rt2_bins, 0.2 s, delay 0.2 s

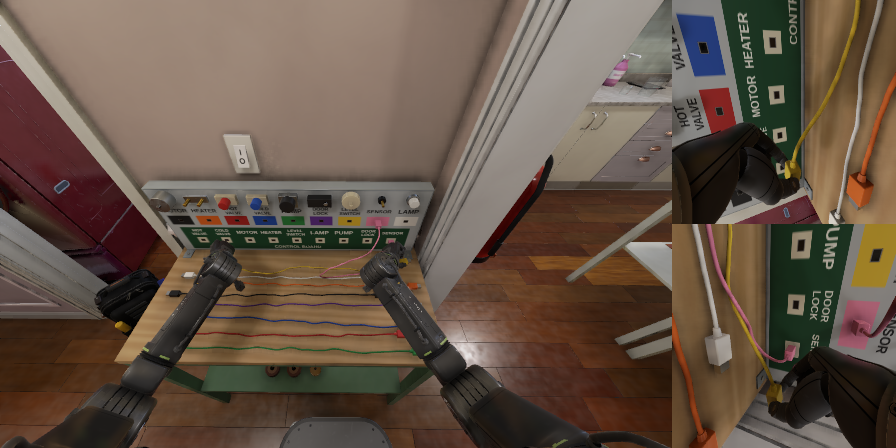R 559 -211 868, 14 -76 -64, 99 17 1, 6, tips 13 26 104, 13 52 105, 6 37 55, -8 33 49, -18 33 45. L 561 383 876, 15 75 -64, -98 19 -1, 6, tips 13 -26 104, 13 -51 105, 5 -37 55, -8 -33 49, -18 -33 44. Base. Head 0 45. Camera 135 1 1462, 71 0 -71, 0 -100 0

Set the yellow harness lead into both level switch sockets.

0 116 139 142 127 129 156 255 128 128 128 128 128 128 128 129 127 128 129 127 128 129 127 115 105 137 130 128 100 255 128 128 128 128 128 128 128 128 128 128 128 128 128 128 128 128 128 128 128 128
